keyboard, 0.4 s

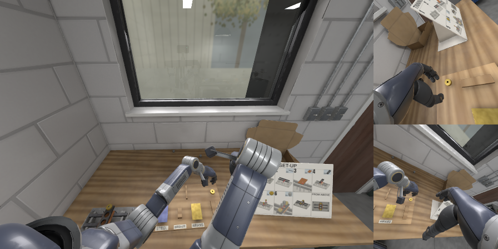R 174 404 307, 0 100 0, 31 0 95, 96, tips 15 -12 123, 21 106 124, 4 106 125, -13 107 122, -28 104 102. L 130 686 466, 0 100 0, -92 0 -40, 39, tips 15 -20 124, 24 -74 126, 7 -74 126, -9 -40 66, -21 -39 60. Base. Camera 803, 0 51 86, 100 0 0

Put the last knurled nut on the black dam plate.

R> d1 L> d34 w5 q3 x1
